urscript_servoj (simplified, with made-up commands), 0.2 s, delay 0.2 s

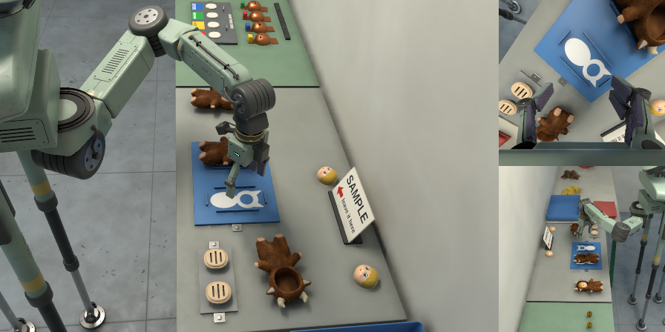R joints -60 104 77 125 -109 -91 -17, 599 -39 108, 0 -1 -100, 77 63 0, 94. Torso joints 617. Base. Camera 368 -729 899, 23 66 -71, 97 -24 8
servoj([-1.0414, 1.8221, 1.3511, 2.1890, -1.9029, -1.5936, -0.2960])
rq_move(55)
set_torso([0.617])
set_base([0.000, 0.000, 0.0000])

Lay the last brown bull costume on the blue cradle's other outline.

servoj([-0.7093, 1.8111, 1.4048, 2.0303, -1.8649, -1.6067, -0.0210])
